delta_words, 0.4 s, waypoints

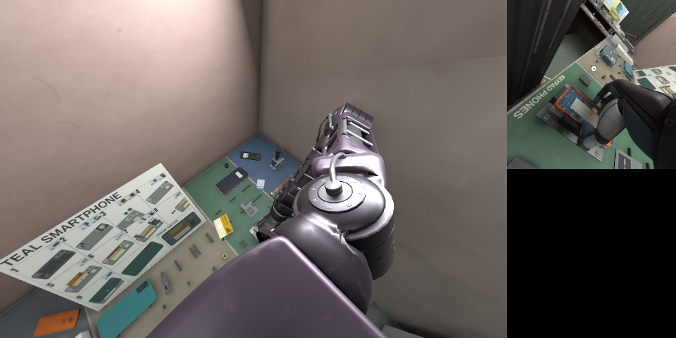R 54 683 145, -3 100 -1, -72 -3 -70, 26, tips 13 12 91, 13 66 92, 6 37 57, -9 35 49, -18 34 45. Base. Camera 708, 0 84 55, 100 0 0

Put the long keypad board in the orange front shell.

R right 1 up 9 close 1t500500500i500501500m500499504r500498504l501499502 B500500500
